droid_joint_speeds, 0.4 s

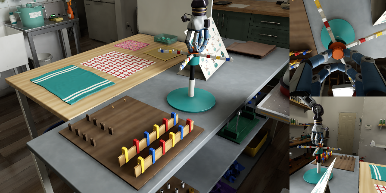R joints -18 12 119 0 49 114, 638 139 1128, -1 0 -100, -10 -100 0, 19, tips 19 -17 145, 18 18 146, -18 4 141, -18 -5 141. Torso joints 511. Base. Camera 80 1076 1499, 60 -63 -49, -74 -67 -4

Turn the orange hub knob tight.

[-0.05, 0.05, -0.07, 0.00, 0.01, 1.90, 0.96, 0.000, 0.000, 0.000, 0.000, 0.000, 0.000, 0.000, 0.000, 0.000, 0.000, 0.000, 0.000, 0.000, 0.000, 0.000, 0.000]
